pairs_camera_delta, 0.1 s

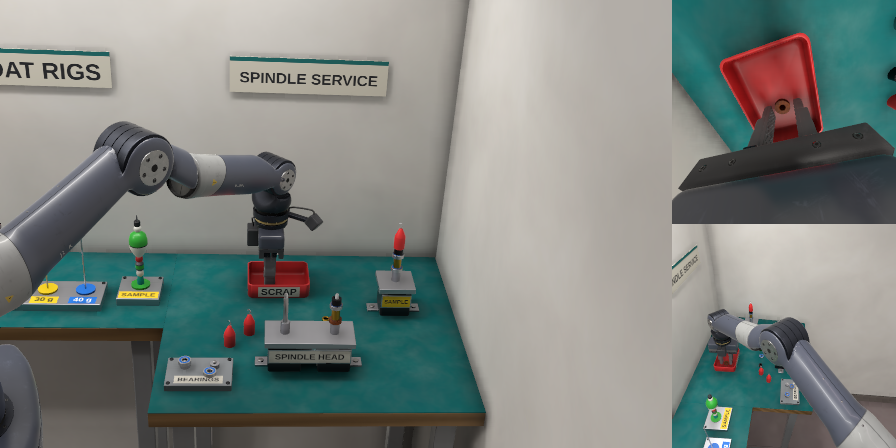R -132 104 1681, -6 88 47, 10 47 -88, 29. Base. Camera 921, 6 -88 -48

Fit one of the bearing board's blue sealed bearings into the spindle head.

position x=+1 y=-20 z=-13 | base forward=+0 left=+0 turn_left=+0.0
